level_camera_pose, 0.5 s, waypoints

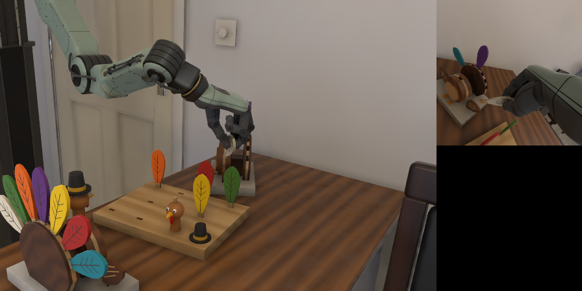R 44 304 954, 17 97 19, 94 -21 25, 1, tips 19 45 149, 32 64 150, 8 66 149, -14 51 67. Camera 477, 1 32 95, 100 -4 0
R511576489517597519594479525001t500500500i500500500m500500500r500500500

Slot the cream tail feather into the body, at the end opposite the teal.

R521574487511592539599489499000t502519493i497490496m499492497
